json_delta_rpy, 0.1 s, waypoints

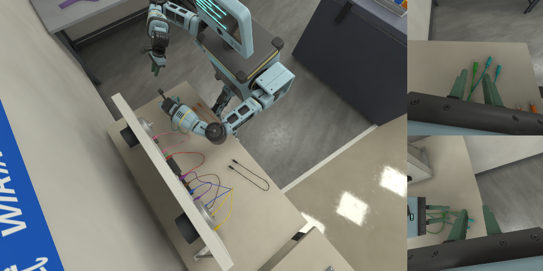R 406 -296 253, 42 -4 -91, -8 -100 1, 30. L 428 -172 101, -17 -62 -77, -97 26 0, 30. Base. Camera 624 494 1133, -22 -30 -93, -80 60 -1

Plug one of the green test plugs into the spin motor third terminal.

{"right": {"position": {"x": 0.3, "y": 0.2, "z": -0.1}, "rotation": {"roll": -0.3, "pitch": -0.7, "yaw": 0.2}}, "left": {"position": {"x": -1.4, "y": -6.2, "z": -16.8}, "rotation": {"roll": 0.0, "pitch": -0.2, "yaw": -0.3}}, "base": {"forward": 0.1, "left": -0.1, "turn_left": 0.0}}
